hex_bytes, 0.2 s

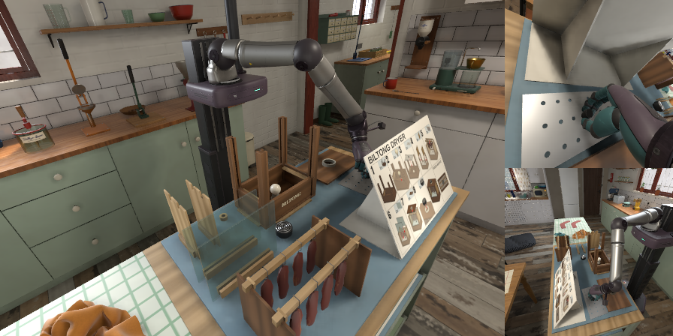R 419 567 850, 0 100 -1, 7 -1 -100, 9, tips 14 35 123, 24 60 125, 6 57 124, -10 41 58, -21 40 52. Base. Camera 597, -4 51 86, 100 8 0

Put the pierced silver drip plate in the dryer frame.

7FA8047D9800800800FFF800800800800800800800800800800800800800800800800800800
